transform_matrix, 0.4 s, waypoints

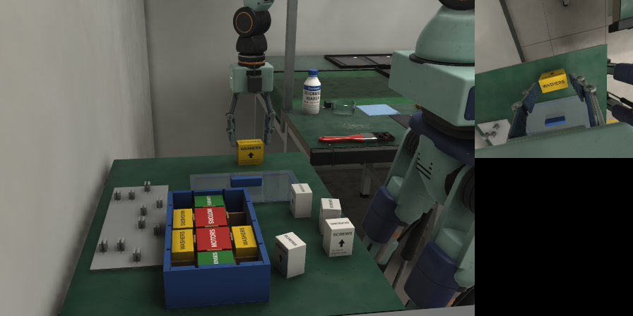R 384 -227 828, 0 0 -100, -100 -5 0, 76. Camera 530 822 1217, -10 -92 -39, -99 11 0
matrix: 0.052 -0.999 0.003 0.384 -0.999 -0.052 0.002 -0.227 -0.002 -0.003 -1.000 0.828; gripper: 0.076

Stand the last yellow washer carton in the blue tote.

matrix: 0.051 -0.999 0.004 0.384 -0.999 -0.051 0.002 -0.227 -0.002 -0.004 -1.000 0.828; gripper: 0.057
